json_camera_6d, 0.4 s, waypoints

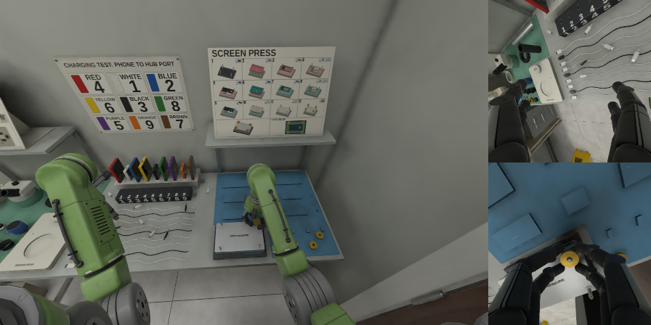R 50 233 710, 0 74 67, 93 25 -28, 16, tips 18 -16 147, 18 16 147, -18 16 146, -18 -16 146. L -489 151 571, -46 49 74, 81 57 13, 126, tips 18 74 147, 18 -74 146, -18 -74 146, -18 74 147. Base. Camera 720, 0 -74 -68
{"right": {"position": [0.050, 0.233, 0.710], "rotation": [0.376, -0.623, 0.687, 0.927, 0.253, -0.278], "gripper": 0.016, "thumb": [0.018, -0.016, 0.147], "index": [0.018, 0.016, 0.147], "middle": [-0.018, 0.016, 0.146], "ring": [-0.018, -0.016, 0.146]}, "left": {"position": [-0.489, 0.151, 0.571], "rotation": [0.355, -0.659, 0.663, 0.814, 0.567, 0.129], "gripper": 0.126, "thumb": [0.018, 0.074, 0.147], "index": [0.018, -0.074, 0.146], "middle": [-0.018, -0.074, 0.146], "ring": [-0.018, 0.074, 0.147]}, "base": [0.000, 0.000, 0.000]}

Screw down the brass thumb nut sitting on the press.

{"right": {"position": [0.049, 0.233, 0.709], "rotation": [0.469, -0.597, 0.651, 0.883, 0.317, -0.346], "gripper": 0.006, "thumb": [0.018, -0.009, 0.145], "index": [0.018, 0.010, 0.145], "middle": [-0.018, 0.010, 0.145], "ring": [-0.018, -0.010, 0.145]}, "left": {"position": [-0.489, 0.151, 0.571], "rotation": [0.355, -0.657, 0.665, 0.811, 0.570, 0.131], "gripper": 0.126, "thumb": [0.018, 0.074, 0.147], "index": [0.018, -0.074, 0.146], "middle": [-0.018, -0.074, 0.147], "ring": [-0.018, 0.074, 0.147]}, "base": [0.001, 0.000, 0.000]}
